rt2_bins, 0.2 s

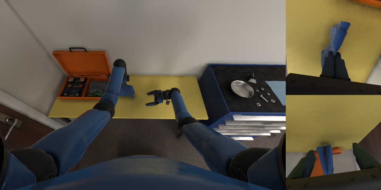R 585 -43 64, 10 82 -56, -99 12 0, 91. L 658 142 147, 3 0 -100, 100 0 3, 6. Base. Head 0 57. Camera 100 0 887, 54 0 -84, 0 -100 0

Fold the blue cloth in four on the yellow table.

0 128 128 128 128 128 128 8 128 128 128 128 128 128 241 128 128 128 128 128
